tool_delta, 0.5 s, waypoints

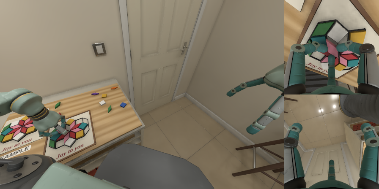R 338 226 172, 0 100 0, -96 0 27, 142, tips 0 -82 147, 71 41 147, -71 41 147. L -430 488 237, 1 100 0, -11 0 99, 23, tips 0 21 132, 16 -10 132, -16 -10 132. Base. Camera 524, 0 68 73, 100 0 0

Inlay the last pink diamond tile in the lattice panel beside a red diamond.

R500500500 L502502507500500500485t500498499i499503499m502503498 B500500500
